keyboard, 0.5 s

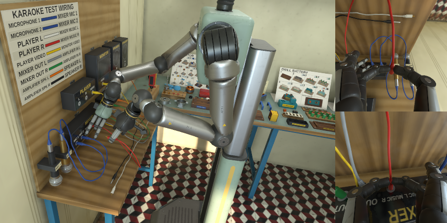R -303 705 1046, -36 93 -10, -10 -15 -98, 1, tips 0 -11 127, 23 81 144, 0 7 129, -23 84 142. L -174 598 818, -50 87 6, -20 -5 -98, 5, tips 0 14 130, 23 -77 145, 0 -9 132, -23 -77 145. Base. Camera 821, 4 48 88, 100 -9 0

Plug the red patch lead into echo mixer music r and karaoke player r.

R> d5 f2 s1 x1 thumb 0 -2 1 index 0 0 -1 middle 0 4 4 ring 0 -1 1 L> x5
